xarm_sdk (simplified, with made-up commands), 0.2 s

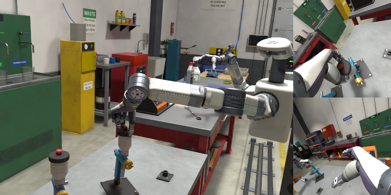R 451 -77 470, -1 90 -43, 94 16 31, 96, tips 15 -12 123, 21 106 124, 4 106 125, -13 107 122, -28 104 102. L 478 673 275, 1 0 -100, -89 46 -1, 53, tips 15 -14 124, 24 -81 125, 6 -82 125, -10 -42 56, -22 -42 51. Base. Camera -90 1501 654, 49 -84 -24, -86 -51 5
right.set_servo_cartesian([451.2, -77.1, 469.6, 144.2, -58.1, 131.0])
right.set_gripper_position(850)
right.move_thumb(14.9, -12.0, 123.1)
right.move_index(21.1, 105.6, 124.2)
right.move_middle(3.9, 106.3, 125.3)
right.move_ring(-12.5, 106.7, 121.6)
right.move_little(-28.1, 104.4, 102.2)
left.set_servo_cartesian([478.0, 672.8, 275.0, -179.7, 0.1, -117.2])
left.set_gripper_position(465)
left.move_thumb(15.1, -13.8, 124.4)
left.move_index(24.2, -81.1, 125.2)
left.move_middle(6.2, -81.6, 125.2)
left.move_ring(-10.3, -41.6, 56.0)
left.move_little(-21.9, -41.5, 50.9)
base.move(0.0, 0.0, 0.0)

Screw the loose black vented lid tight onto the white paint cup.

right.set_servo_cartesian([451.3, -77.0, 469.6, 144.2, -58.1, 131.0])
left.set_servo_cartesian([479.0, 672.0, 275.2, -179.9, 0.0, -121.9])
left.set_gripper_position(497)
left.move_thumb(14.6, -11.2, 124.4)
left.move_index(24.1, -84.2, 125.2)
left.move_middle(6.2, -84.6, 125.2)
left.move_ring(-10.1, -41.5, 56.5)
left.move_little(-21.8, -41.5, 52.0)
base.move(0.0, 0.1, 0.0)
